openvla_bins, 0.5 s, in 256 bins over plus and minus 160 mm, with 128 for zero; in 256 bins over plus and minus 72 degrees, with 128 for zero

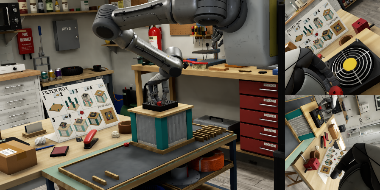R 419 -282 2076, -33 74 58, -77 14 -63, 25, tips 14 22 134, 16 80 135, 7 47 80, -11 43 71. L 78 29 1675, 6 98 20, 70 10 -71, 19, tips 15 -31 134, 25 -66 135, 7 -66 135, -11 -46 60. Base. Camera 617, -7 -98 -21

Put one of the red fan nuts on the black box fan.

128 128 128 128 128 128 62 128 128 128 128 128 128 128 128 128 128 128 128 128 128 128 135 227 149 8 128 128 128 128 128 128 128 128 128 128 128 128 128 128 128
